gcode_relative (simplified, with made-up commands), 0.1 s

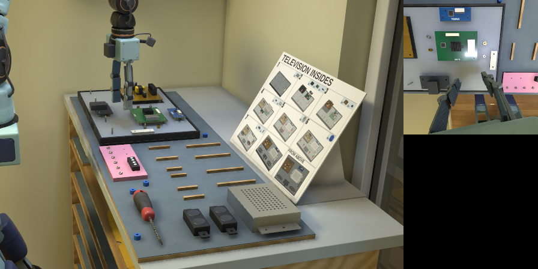R 401 202 115, -1 1 -100, 25 -97 -1, 62. Base. Camera 53 -1458 644, 32 88 -35, 95 -32 4

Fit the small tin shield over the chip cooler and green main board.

G91 G1 X7.4 Y-22.1 Z0.5 A0.1 B0.1 C2.7 S68.0
